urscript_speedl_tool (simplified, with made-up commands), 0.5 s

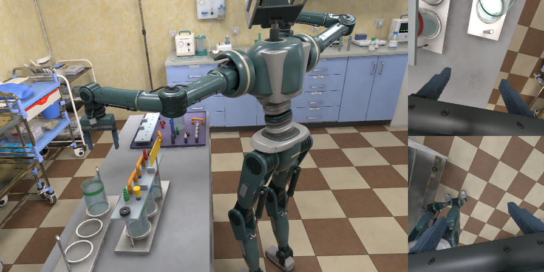R 416 392 1695, 0 100 0, 78 0 62, 110. L -404 530 981, 0 100 1, -100 0 1, 88. Base. Camera 731, -3 46 89, 100 5 0

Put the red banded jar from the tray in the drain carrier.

right: speedl(in_tool([0.000, 0.000, 0.000, 0.00, 0.00, 0.00]), a=5)
right: rq_move(0)
left: speedl(in_tool([-0.237, -0.044, -0.004, 0.00, 0.00, 0.00]), a=5)
left: rq_move(52)
set_base([0.000, 0.000, 0.000])
